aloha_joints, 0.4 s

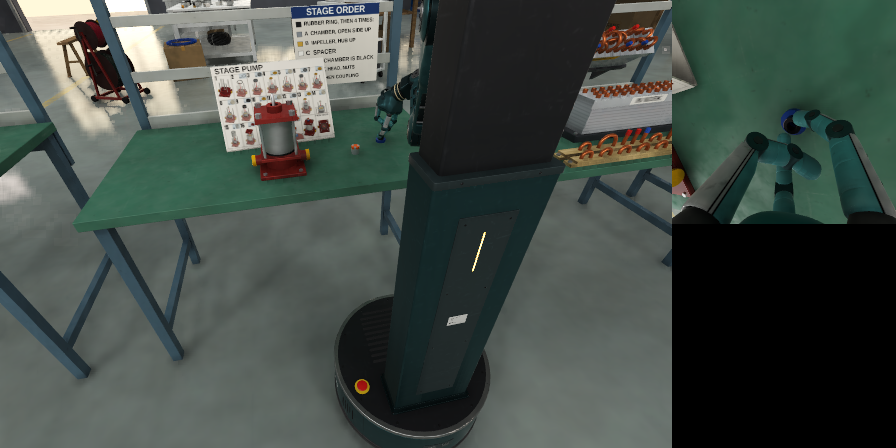R joints 20 25 86 53 -84 120, 580 -43 821, 21 23 -95, -64 -70 -32, 31, tips 0 29 106, 19 11 155, -18 10 155. Torso joints 616. Base. Camera -584 349 1328, 78 -14 -62, -20 -98 -3
[0.347, 0.432, 1.508, 0.917, -1.458, 2.088, 0.21, 0.000, 0.029, 0.106, 0.019, 0.011, 0.155, -0.018, 0.010, 0.155, 0.616, 0.000, 0.000, 0.000]

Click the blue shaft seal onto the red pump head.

[0.193, 0.559, 1.411, 0.564, -1.572, 2.229, 0.21, 0.000, 0.029, 0.105, 0.019, 0.011, 0.155, -0.019, 0.011, 0.155, 0.616, 0.000, 0.000, 0.000]
